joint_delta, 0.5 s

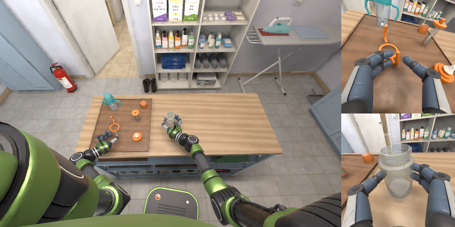R joints -26 3 66 102 -37 -14, 586 87 77, 90 36 -22, 37 -93 0, 51, tips 0 -34 145, 12 33 146, -12 34 146. L joints 64 -5 77 73 -100 1, 431 435 57, 91 -1 -41, 6 -99 15, 21, tips 0 18 145, 12 -19 146, -12 -20 146. Torso joints 775. Base. Camera 102 12 907, 53 8 -84, 15 -99 0

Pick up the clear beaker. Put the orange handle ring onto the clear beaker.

R500500500500500500485t500524494i500482496m500479495 L492504490502511498498t500499501i500502500m500502501 B500500500
